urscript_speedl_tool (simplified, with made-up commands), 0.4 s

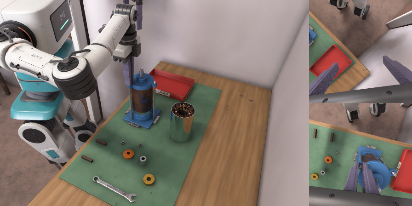R -87 511 724, 0 100 0, 35 0 94, 12. L -99 435 1134, 0 100 0, -50 0 86, 128. Base. Camera 737, 2 65 76, 100 -2 0

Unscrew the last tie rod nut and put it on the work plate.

right: speedl(in_tool([0.000, 0.001, 0.000, 0.00, 0.01, -2.06]), a=5)
right: rq_move(255)
left: speedl(in_tool([0.000, 0.000, 0.000, 0.00, 0.00, 0.00]), a=5)
left: rq_move(0)
set_base([0.000, 0.000, 0.000])
